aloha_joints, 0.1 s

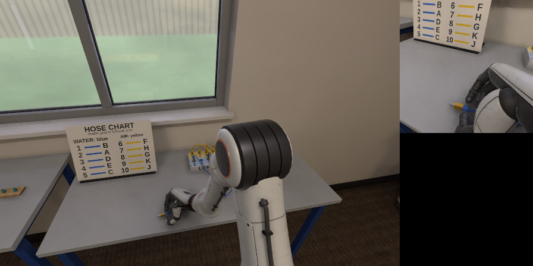R joints -6 24 136 116 38 -121, 530 204 2, -7 53 -85, 99 12 -1, 10, tips 25 44 155, 25 89 157, 9 62 105, -14 57 94, -30 56 84. Torso joints 469. Base. Camera 29 141 774, 82 -15 -56, -18 -98 0
[-0.096, 0.420, 2.371, 2.033, 0.666, -2.116, 0.07, 0.025, 0.044, 0.155, 0.025, 0.089, 0.157, 0.009, 0.062, 0.105, -0.014, 0.057, 0.094, -0.030, 0.056, 0.084, 0.469, 0.000, 0.000, 0.000]

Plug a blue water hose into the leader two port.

[-0.096, 0.420, 2.371, 2.033, 0.666, -2.116, 0.02, 0.025, 0.049, 0.155, 0.026, 0.084, 0.157, 0.009, 0.062, 0.105, -0.014, 0.057, 0.094, -0.030, 0.056, 0.084, 0.469, 0.000, 0.000, 0.000]
